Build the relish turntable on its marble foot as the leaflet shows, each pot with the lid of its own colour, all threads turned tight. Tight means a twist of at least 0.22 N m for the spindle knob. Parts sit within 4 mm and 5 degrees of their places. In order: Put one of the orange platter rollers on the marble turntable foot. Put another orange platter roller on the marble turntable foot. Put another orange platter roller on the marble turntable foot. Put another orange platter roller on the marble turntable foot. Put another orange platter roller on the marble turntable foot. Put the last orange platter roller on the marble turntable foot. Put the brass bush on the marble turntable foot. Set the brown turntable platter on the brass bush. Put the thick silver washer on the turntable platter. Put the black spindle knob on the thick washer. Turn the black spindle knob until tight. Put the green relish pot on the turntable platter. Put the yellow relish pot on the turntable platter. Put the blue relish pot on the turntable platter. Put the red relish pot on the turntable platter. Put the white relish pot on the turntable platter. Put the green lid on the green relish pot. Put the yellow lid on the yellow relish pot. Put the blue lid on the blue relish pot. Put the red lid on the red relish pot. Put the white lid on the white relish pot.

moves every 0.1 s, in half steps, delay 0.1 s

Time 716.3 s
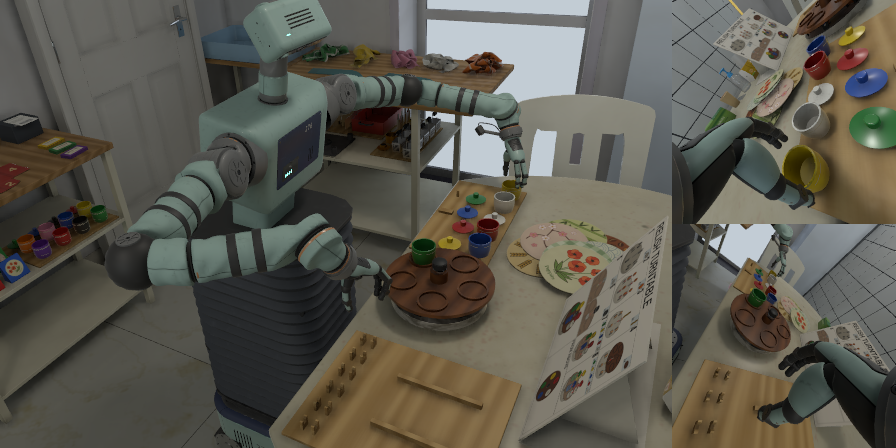C532 R502676458500600500586500550052t513507605i520572605m505572605e411632438 L616706621500600500474500597068t512501605i520421605m506421605e544650665

hold
hold
L499510502
L499524502
L498530499
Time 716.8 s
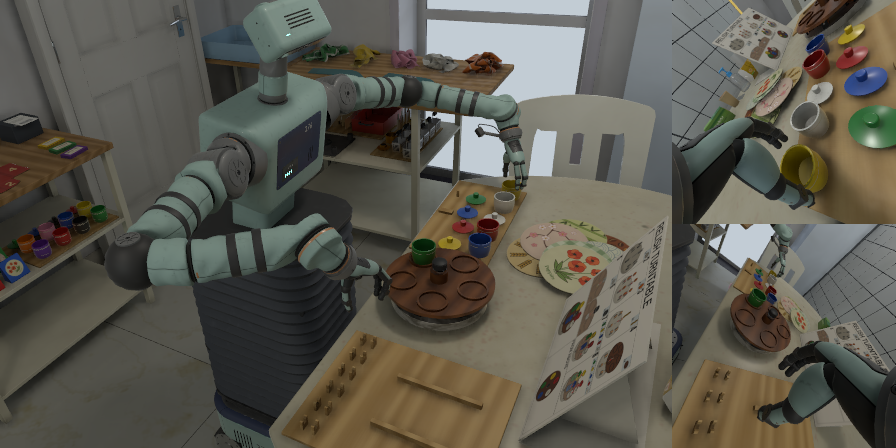C532 R502676458500600500586500550052t513507605i520572605m505572605e411632438 L616708621500600500474500596068t512501605i520421605m506421605e544651665

L497528500
L497516500
hold
hold
hold
Lt500496500i500505500m500505500
